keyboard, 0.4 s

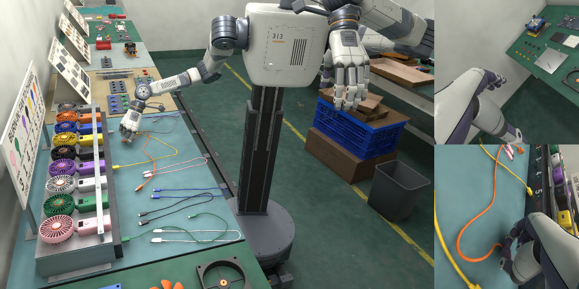R -356 784 1223, -41 91 -2, 6 0 -100, 0, tips 18 39 107, 20 51 108, 7 45 64, -10 43 57, -22 41 51. L 275 292 691, 0 100 0, -4 0 100, 96, tips 15 12 123, 21 -106 124, 4 -106 125, -13 -107 122, -28 -104 102. Base. Camera 791, 3 54 84, 100 -5 0

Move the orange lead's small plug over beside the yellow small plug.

R> f7 s2 thumb -1 1 0
